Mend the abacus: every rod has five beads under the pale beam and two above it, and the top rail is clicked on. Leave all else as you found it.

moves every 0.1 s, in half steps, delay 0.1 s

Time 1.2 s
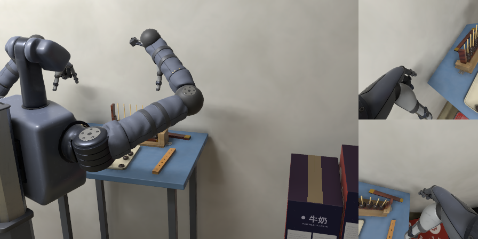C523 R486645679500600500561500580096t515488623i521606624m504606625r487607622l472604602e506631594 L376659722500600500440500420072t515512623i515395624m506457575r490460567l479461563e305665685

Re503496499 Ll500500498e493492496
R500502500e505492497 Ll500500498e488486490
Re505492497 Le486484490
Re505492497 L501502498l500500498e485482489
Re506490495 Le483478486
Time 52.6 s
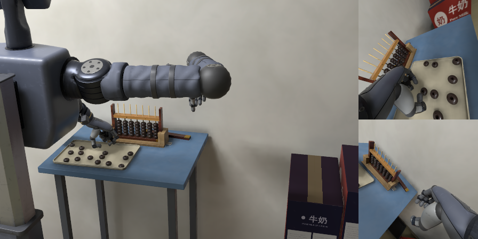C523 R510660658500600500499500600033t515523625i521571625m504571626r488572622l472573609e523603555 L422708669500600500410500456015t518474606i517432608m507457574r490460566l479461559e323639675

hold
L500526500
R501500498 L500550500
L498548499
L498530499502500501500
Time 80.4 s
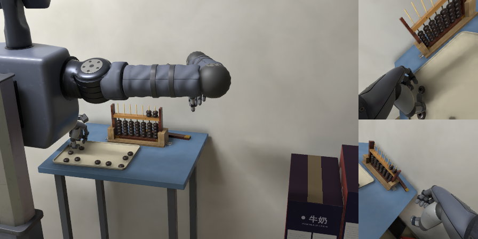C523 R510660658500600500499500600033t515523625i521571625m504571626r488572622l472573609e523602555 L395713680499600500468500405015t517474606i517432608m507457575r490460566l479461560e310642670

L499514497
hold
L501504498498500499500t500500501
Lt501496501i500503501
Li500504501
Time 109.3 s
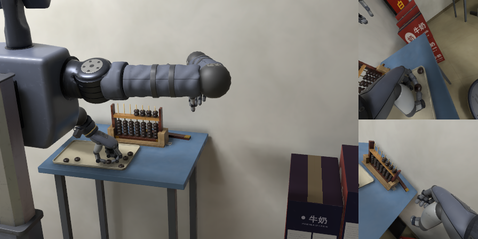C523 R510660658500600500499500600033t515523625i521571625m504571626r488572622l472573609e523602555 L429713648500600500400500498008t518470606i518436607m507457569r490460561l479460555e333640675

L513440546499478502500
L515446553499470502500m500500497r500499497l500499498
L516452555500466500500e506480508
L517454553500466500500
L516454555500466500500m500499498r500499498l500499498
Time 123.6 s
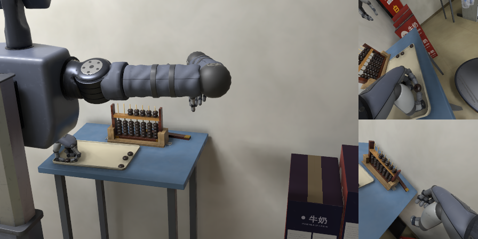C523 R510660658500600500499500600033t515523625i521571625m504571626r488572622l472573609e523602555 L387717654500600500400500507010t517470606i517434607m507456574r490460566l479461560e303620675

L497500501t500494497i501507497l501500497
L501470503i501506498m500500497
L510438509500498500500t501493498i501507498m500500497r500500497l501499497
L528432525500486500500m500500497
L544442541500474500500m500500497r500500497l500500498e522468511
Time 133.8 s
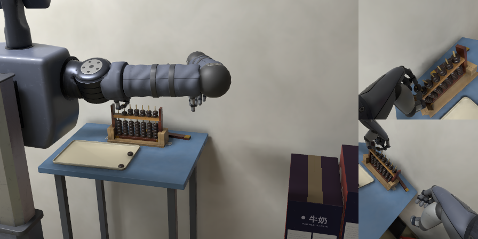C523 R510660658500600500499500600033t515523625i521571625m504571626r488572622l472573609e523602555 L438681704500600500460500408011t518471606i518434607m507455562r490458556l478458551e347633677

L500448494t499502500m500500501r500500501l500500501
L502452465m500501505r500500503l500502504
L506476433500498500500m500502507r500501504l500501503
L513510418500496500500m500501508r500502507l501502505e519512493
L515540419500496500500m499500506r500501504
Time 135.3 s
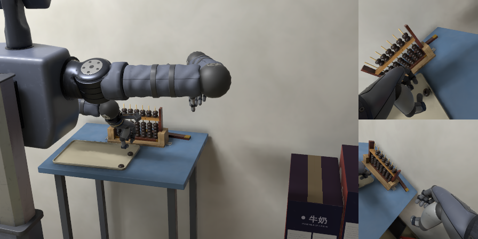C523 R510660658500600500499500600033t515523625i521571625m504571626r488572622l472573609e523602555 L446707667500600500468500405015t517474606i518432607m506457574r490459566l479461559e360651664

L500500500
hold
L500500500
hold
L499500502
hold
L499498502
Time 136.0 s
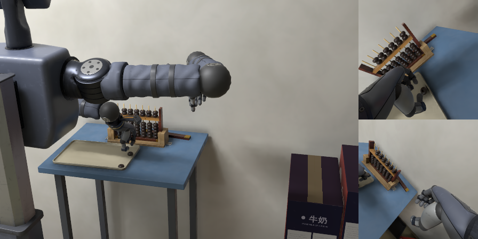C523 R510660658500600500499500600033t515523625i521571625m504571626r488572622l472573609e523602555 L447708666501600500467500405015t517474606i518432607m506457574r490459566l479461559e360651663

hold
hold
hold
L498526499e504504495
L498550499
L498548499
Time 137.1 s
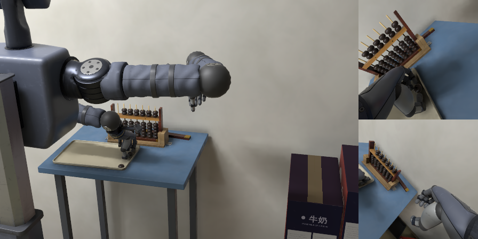C523 R510660658500600500499500600033t515523625i521571625m504571626r488572622l472573609e523602555 L447717667501600500468500405015t517474606i518433607m506457574r490459566l479461559e360655660

Li500504501
L498504499
Lt500497501i500504501
Lt500501500i500501500
Lt500498499i500503499m500500498r500500498l500500499
Lt500495497i501506497m500500497r500500497l500500497
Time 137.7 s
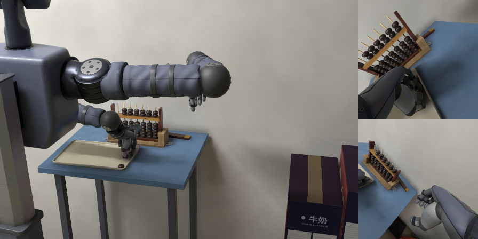C523 R510660658500600500499500600033t515523625i521571625m504571626r488572622l472573609e523602555 L447717667501600500468501405010t517471606i518435607m506457574r490459566l479461559e360655660

Lm500500497
L499500497t501493498i501507498m500500497r500500497
L498474499m500500497r500500497l501500498
L496444505m500500497l501499498
L489424522500502500500i501507498m500500497r500500497l501499498
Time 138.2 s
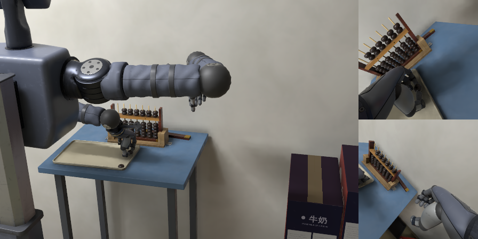C523 R510660658500600500499500600033t515523625i521571625m504571626r488572622l472573609e523602555 L446713667501600500468500405008t518470606i518436607m506456569r490459562l479460556e360655661

L482416538m500500497r500500497l500500498e477458539
L476416549499504502500
L473418552499504502500t500493497m500500497r500499497l500500498
L473418552500504500500
L475418555500504500500
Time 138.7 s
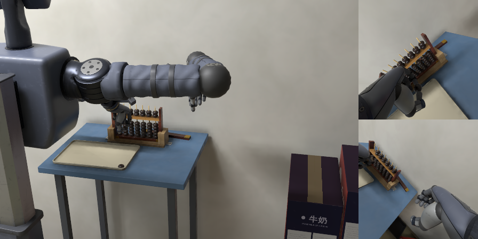C523 R510660658500600500499500600033t515523625i521571625m504571626r488572622l472573609e523602555 L441691678500600500466500406008t518469606i518436608m506456565r490459558l479460553e353645670

L473422559500506500500m500499498r499499499l500499499e468450530
L474430563
L473444573500504500500
L475462580500504500500r500499499l500499499
L479478573500504500500
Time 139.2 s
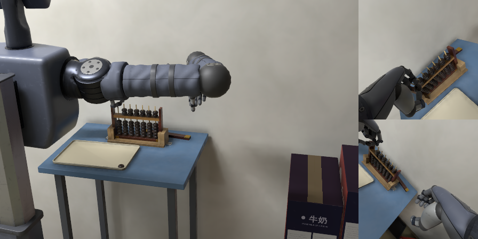C523 R510660658500600500499500600033t515523625i521571625m504571626r488572622l472573609e523602555 L434673696500600500462500408009t517469606i518436608m506455563r490458557l478459552e344633677

L487492557
L492498531
hold
L500500500
hold
L500504500
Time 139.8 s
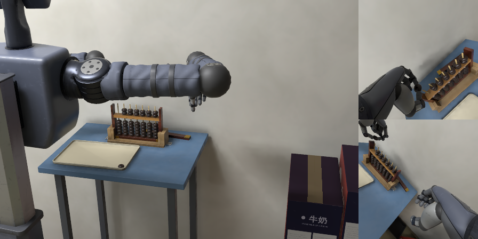C523 R510660658500600500499500600033t515523625i521571625m504571626r488572622l472573609e523602555 L431671706500600500460500408009t517469606i518436608m506455563r490457556l478458551e340631678

L497516501
L497528503e496506499
L497530503
L499526502t501495498i501506497
L498526499t500498499i500502499
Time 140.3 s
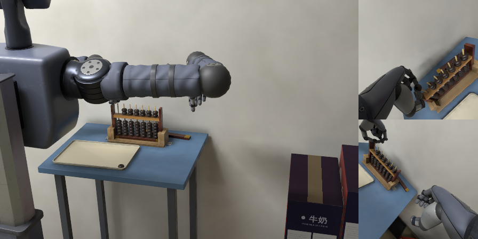C523 R510660658500600500499500600033t515523625i521571625m504571626r488572622l472573609e523602555 L431676706500600500460500408009t517469606i518436608m506455563r490457556l478458551e340632678

L499524497t500501500i500499500
L500516500t500502500i500498500
L499502502t499504501i499497500
L500466500
L500438494500502500500t499503500i500498500
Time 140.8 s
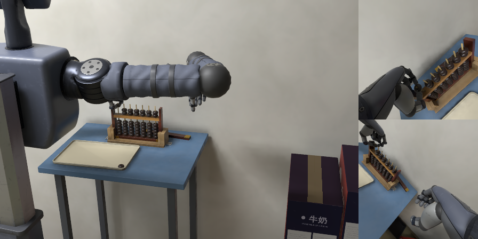C523 R510660658500600500499500600033t515523625i521571625m504571626r488572622l472573609e523602555 L431680706500600500460500408012t518472606i517434608m506455563r490457556l478458551e340635677

L501450469500516500500m500501504r500502502l500501501
L505482443500530500500m500501506r500502506l501502505
L507506431500536500500m500500507r500500505l500502504e481502500
L509520431500538500500m500500506r500501503l501502504
L509530436500538500500m500500505r500500502l500501504
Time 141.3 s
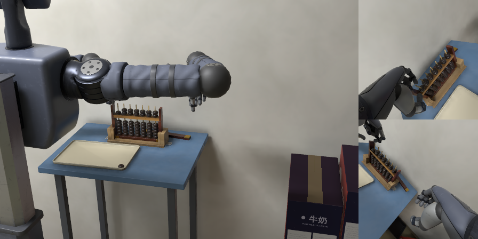C523 R510660658500600500499500600033t515523625i521571625m504571626r488572622l472573609e523602555 L432672696500600500444500417015t517474606i517432608m506456568r490459561l479460555e337632678

L511538438498538499500m500500504r500500502l501501504
L510540440498538499500r500500502l500500503
L510540440500538500500r500500502
L510540440500538500500r500500502
L509540442498538499500r500500502
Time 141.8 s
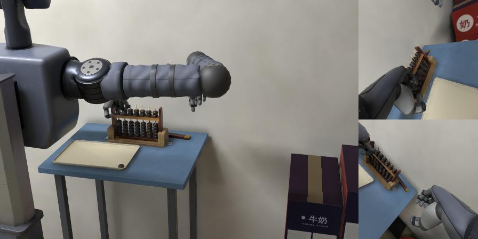C523 R510660658500600500499500600033t515523625i521571625m504571626r488572622l472573609e523602555 L435682679500600501419500442016t517474606i517432608m506456574r490459564l478461559e334637677

L509538442498538499500e501508496
L510540440500538500500r500501501
L510540440500538500500
L510540440500538500500
L509538442498538499500
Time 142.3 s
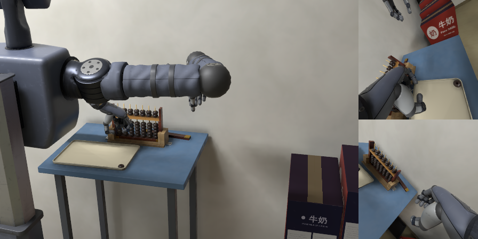C523 R510660658500600500499500600033t515523625i521571625m504571626r488572622l472573609e523602555 L438693663500600500403500474016t517474606i517432608m506456574r490460566l478461559e336640675

L509540442498538499500
L510540440500538500500
L510540440500538500500e526504496
L510536447500534500500e526502496
L507530456501528498500e524500497
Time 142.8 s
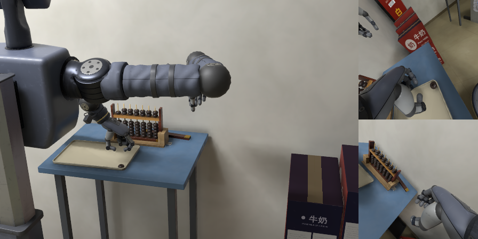C523 R510660658500600500499500600033t515523625i521571625m504571626r488572622l472573609e523602555 L441705646499600500401499513016t517474606i517432608m506456574r490460566l478461559e343643673

L504518474498518499500e513502498
L500506492e504502499
hold
hold
L498514499
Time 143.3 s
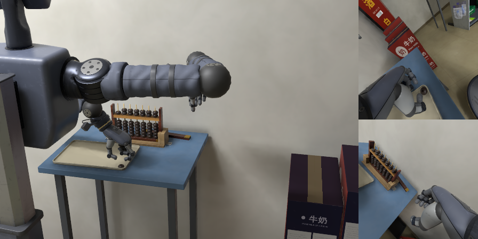C523 R510660658500600500499500600033t515523625i521571625m504571626r488572622l472573609e523602555 L442708641500600500403500524016t517474606i517432608m506456574r490460566l478461559e345643673

L496530499
L496534499
L496526499
L493514502
L488504505
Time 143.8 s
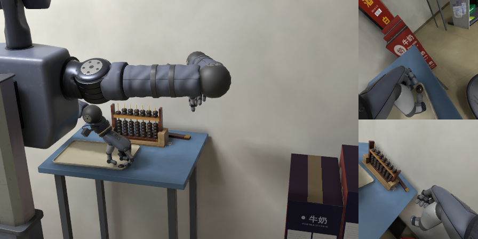C523 R510660658500600500499500600033t515523625i521571625m504571626r488572622l472573609e523602555 L441714641500600500403500524016t517474606i517432608m506456574r490460566l478461559e344646671

L484502504
L482504503
L482504503
L484504504
L484506504
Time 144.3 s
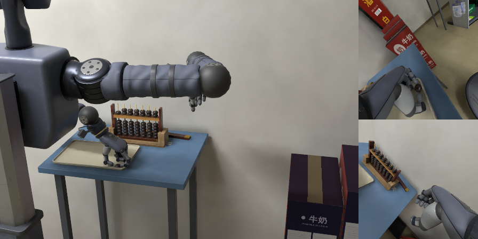C523 R510660658500600500499500600033t515523625i521571625m504571626r488572622l472573609e523602555 L437715642500600500403500524016t517474606i517432608m506456574r490460566l478461559e340647671

L486506504
L491504503
L496502501
hold
hold
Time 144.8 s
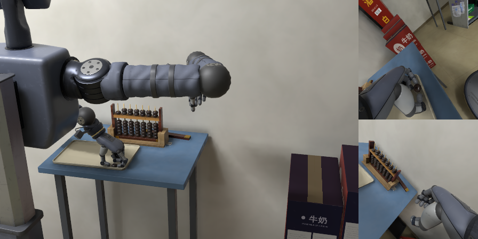C523 R510660658500600500499500600033t515523625i521571625m504571626r488572622l472573609e523602555 L434716642500600500403500524016t517474606i517432608m506456574r490460566l478461559e338647671

hold
L500502500
L500506500503500499500t501496500i500504500
Lt501495500i500505500
hold
Li500504501
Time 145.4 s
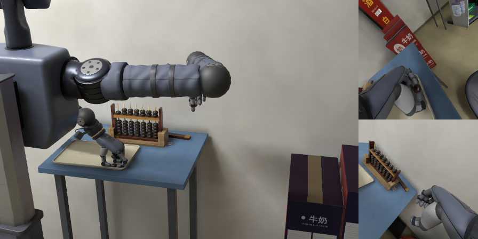C523 R510660658500600500499500600033t515523625i521571625m504571626r488572622l472573609e523602555 L435717642501600501403501524011t517471606i518435607m506456574r490460566l478461559e338647671

Lt500501500i500501500
Lt500498499i501504499m500500498r500499498l501500499
Lt500495497i501506497m500500497r500500497l501500497
Lm500500497
L497498501t501493498i501507498m500500497r500500497
L499472504m500500497r500500497l501500498
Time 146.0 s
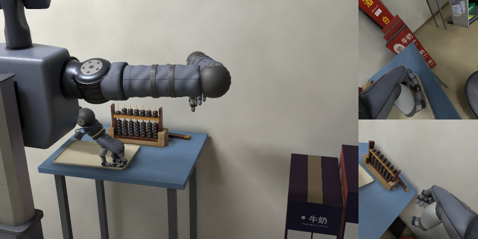C523 R510660658500600500499500600033t515523625i521571625m504571626r488572622l472573609e523602555 L434717642501600501403500524009t517470605i518436606m506456571r490460563l479461557e338647671

L499444510500498500500i501507498m500500497l501499498e497466518
L498438527500490500500t500493497i501508497m500500497r500500497l500499498
L497444545500480500500m500500497l500500498
L497454551498470499500
L496460553498466499500m500500497r500499498l500499498
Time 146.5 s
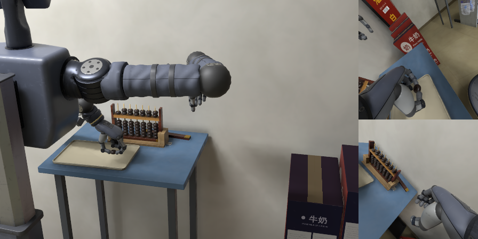C523 R510660658500600500499500600033t515523625i521571625m504571626r488572622l472573609e523602555 L434703651501600500400501510008t518470606i518437608m506456566r490460559l479460553e333641675

L497464551500466500500
L497464549502466501500
L497464549500464500500m500499498r499499498l500499499
L497464551500464500500
L497464551500464500500
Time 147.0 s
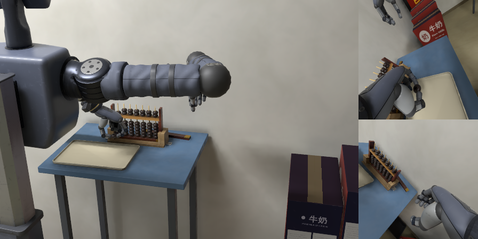C523 R510660658500600500499500600033t515523625i521571625m504571626r488572622l472573609e523602555 L433694663501600500402501480009t518469606i518437608m506456563r490459557l479459552e330640675

L497464549500466500500t501494498r500498499e502484507
L497464549500466500500
L497464549501464503500
L497462549501464503500
L497462549500466500500
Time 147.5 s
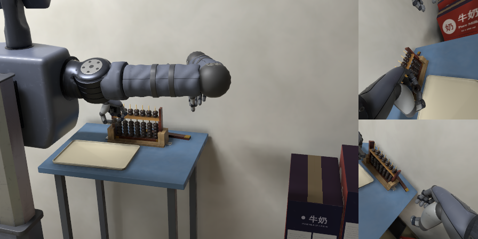C523 R510660658500600500499500600033t515523625i521571625m504571626r488572622l472573609e523602555 L432684677500600500414500449009t518470606i518437608m506455562r490457556l478458551e330636676

L497464551500466500500
L497466551500464500500
L497466551500464500500
L498468554502466501500
L499476556502466501500e521482506
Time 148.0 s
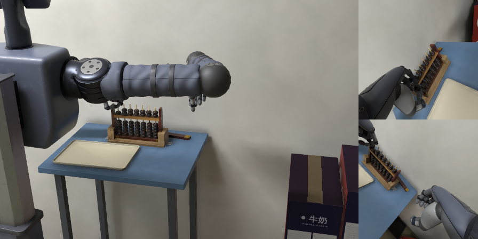C523 R510660658500600500499500600033t515523625i521571625m504571626r488572622l472573609e523602555 L431674691500600500435500424009t518470606i518437608m506455562r490457556l478458551e334633678

L499482558500466500500e524482505
L500488554500468500500
L500494548500472500500
L499500529502482501500
hold
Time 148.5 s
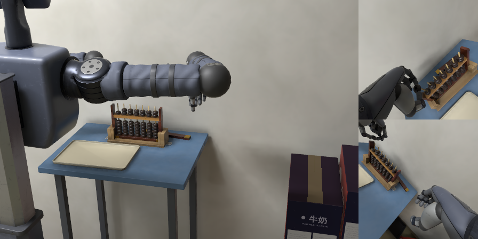C523 R510660658500600500499500600033t515523625i521571625m504571626r488572622l472573609e523602555 L431671705500600500460500409009t518470606i518437608m506455562r490457556l478458551e339630679

L500500500
hold
R497502503 L500502500
R488518526497504501500 L499514502
R476536551493510502500 L501528503
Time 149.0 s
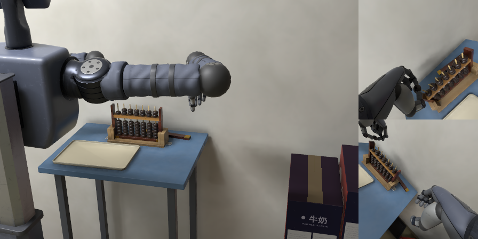C523 R509661660500600499501501600033t515523625i521571625m504571626r488572622l472573609e523601558 L431672705500600501460501408009t518470606i518437608m506455562r490457556l478458551e340630679

R466550571491512503500 L501532504
R460558582490514505500 L499530504498500499500t499495498i501506497
R458560583492516506500 L497526501t500498499i501502499
R458560581492516504500 L498524499t500501500i500499500
R460560582492516504500e465502621 L498516499t500503500i500498500
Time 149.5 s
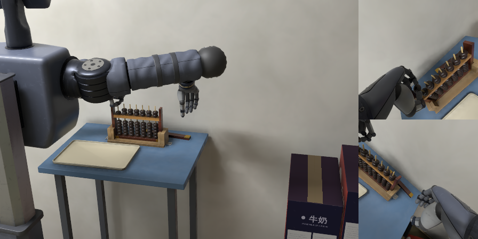C523 R499675678495599491512509599033t515523625i521571625m504571626r488572622l472573609e522597582 L432679706500600500460500408009t518470606i518436608m506455562r490457556l478458551e340633677

R459560584491516503500e458512617 L500502500t499504500i499497500e499496502
R459558584491516503500e449524610 L499470502
R458560581492516504500 L494442498t499504500i499496500m500500501
R460558582492516504500 L471434487500502500500t498511501i499489500m500501505r500501502l500501504e472470510
R461556578492514504500 L445440475500504500500t497516509i498483508m500501506r500502506l500501503e445470508
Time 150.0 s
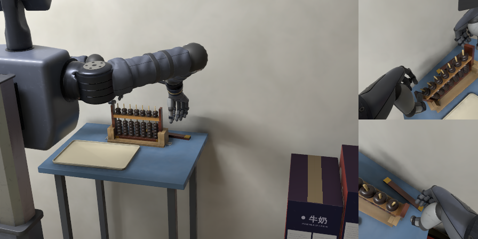C523 R488692700489598484526519595033t515523625i521571625m504571626r488572622l472573609e510602613 L431673706500600500460500408017t517475606i517431608m506455563r490457556l478459551e340632679

R465548565493512502500 L422460468500504500500t498514509m500500506r500502504l501502506e422482503
R472536550496510501500 L407476463500504500500i499492507m500500506r500502506l501501504
R487518529 L404482460499506502500t499503502m500500506r500501505l500500503
R498506508500502500500 L406484458497506501500t500501501l500500502
L409482457497506501500
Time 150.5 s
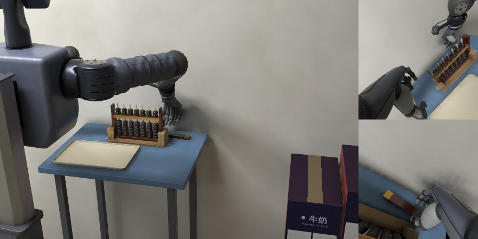C523 R481701714485597479533524591033t515523625i521571625m504571626r488572622l472573609e494612630 L408664697500600501456501410040t514491615i515415617m506456573r490460564l478460558e319627678

L410482460499506502500t501500500r500500501
L422486468r500500501l500500501
L441492475498502499500
L469496486498502499500
hold
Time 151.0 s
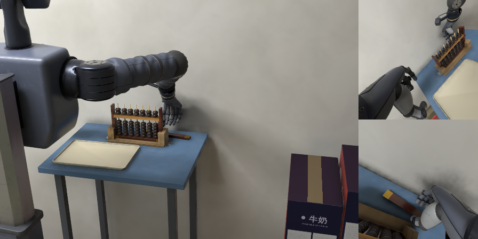C523 R481701714485597480533524591033t515523625i521571625m504571626r488572622l472573609e494613630 L388660688501600500453501411040t515491615i515415617m506456574r490460566l478460559e297625672

hold
hold
hold
hold
hold
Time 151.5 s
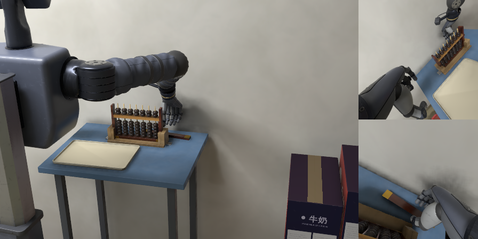C523 R481701714485597480533524591033t515523625i521571625m504571626r488572622l472573609e494612630 L388660688500600500453500412040t515491615i515415617m506456574r490460566l478460559e296625671

hold
hold
hold
hold
R500522500
R502544501
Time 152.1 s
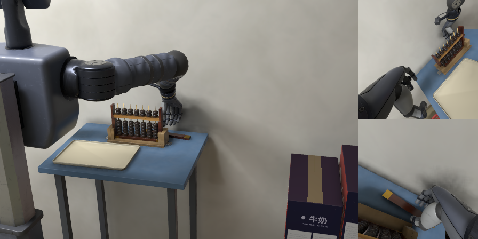C523 R481701714485597480533524591033t515523625i521571625m504571626r488572622l472573609e494612630 L388660688500600500453500412040t515491615i515415617m506456574r490460566l478460559e296625671

R500548500
R499536502t500502500m500499500r500498500l500499500
R500528500i500498500m500498500
R501520498
R498512499
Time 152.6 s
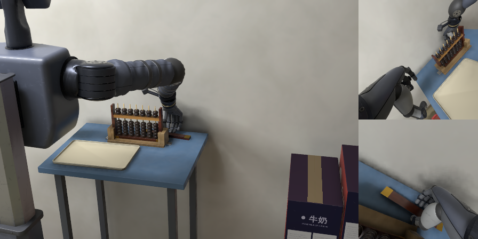C523 R482711714485597480533524591031t515524625i521571625m504570626r488571622l472573609e491620631 L388660688500600500453500412040t515491615i515415617m506456574r490460566l478460559e296625671

hold
Rm500501500
Rt500505499i500497500m500497500r499495500l500496500
Rt500506500i500496501m500496501l500495500
Rr500494500l500495500
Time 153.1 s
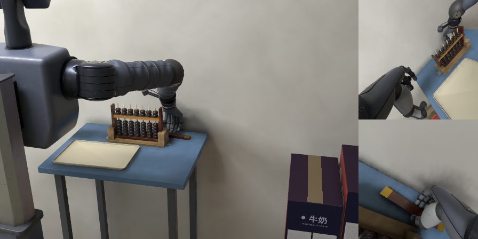C523 R482712714485597481534523591025t515527624i521567625m504567625r487568622l472571609e491620632 L388660687500600500453500412040t515491615i515415617m506456574r490460566l478460559e296625671

Rt500499500i500496500m500496500r500494500l500495500
Ri500494500m500499500r500494500l500495500
R499508496t500503499i500497499r500494500l500493500
Rt501511498i500497499m500499500
Ri500499499r500498499
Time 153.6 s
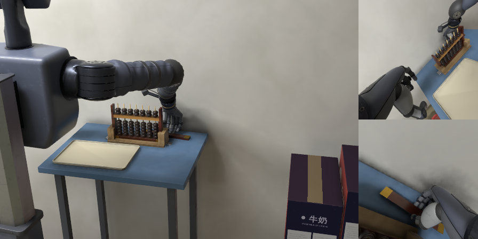C523 R482712714485597480533523591021t515527624i521562625m504563625r487560622l472562609e491620632 L388660688500600500453500412040t515491615i515415617m506456574r490460566l478460559e296625671

R504506495r500497499
R523504486
R546502474i500497499r501497499
R563502467
R568502464t498507498
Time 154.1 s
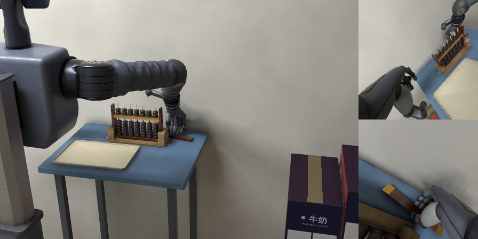C523 R487712711485597480533524591018t517530624i521564625m504563625r487560622l472560609e494620629 L388660688501600500453500412040t515491615i515415617m506456574r490460566l478460559e296625671

R568504464t499507498i500494499m500498499
R565504466t499507498
R560504468t499507498i500494498m500498499
R552504474t499507498i499494498
R533504483t499503499i499497499m500501500r500503500l500503500
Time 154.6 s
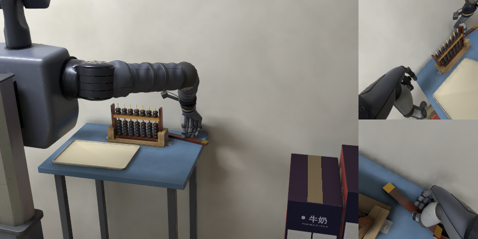C523 R503712703485597480533524591013t517533623i521563625m504561625r488558621l472560609e502620621 L388660688501600500453500412040t515491615i515415617m506456574r490460566l478460559e296625671

Rt499495501i500504500m500507501r499509500l500509500
Rt499489501i500508500m500510501r500510500l500512500
Rt499488501i500508500r500511500l500510500
Rt498488501l501506500
Rt499494500m500504500
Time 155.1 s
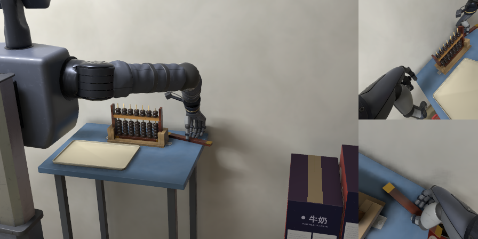C523 R506712702485597480533524591029t515524624i521569625m504568625r488570621l472572609e504620619 L388660688500600500453500412040t515491615i515415617m506456574r490460566l478460559e296625671

Rt500499500i500503501m500504501
R503502499502500501500i500503501m500504501l500501500
R503492497512502495500t500502500i500504500m500504501
R502480494524502489500
R498472493533502487500i500501500m500501500
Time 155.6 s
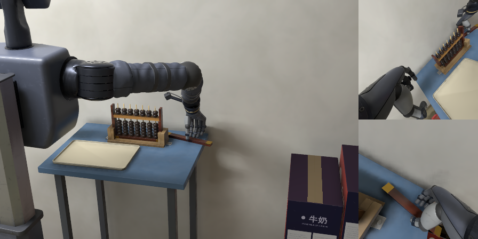C523 R507711701488598486535517592036t515522624i521572625m504573625r488572621l473574609e505619617 L388660688500600500453500412040t515491615i515415617m506456574r490460566l478460559e296625671

R494472492530502490500i500499500m500498500
R494482494518502495500
R498492499507500498500
hold
R501500503500500500500
